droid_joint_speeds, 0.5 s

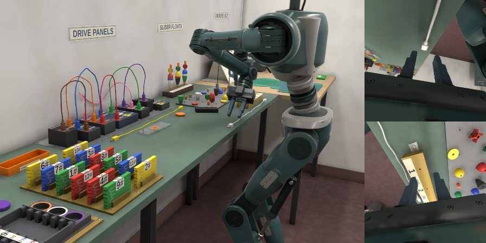R joints 109 66 -124 138 80 -84 -17, 300 -278 916, -1 -18 -98, 100 -3 0, 34. L joints 85 -16 -121 104 100 -102 30, 216 44 848, 1 70 -71, -100 1 -1, 34. Torso joints 396. Base. Camera -287 1636 1282, 40 -87 -28, -90 -43 4

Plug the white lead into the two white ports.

[0.00, 0.00, 0.00, 0.00, 0.00, 0.00, 0.00, 0.69, -0.06, 0.10, -0.12, 0.02, -0.10, 0.08, -0.04, 0.79, 0.000, 0.000, 0.000, 0.000]
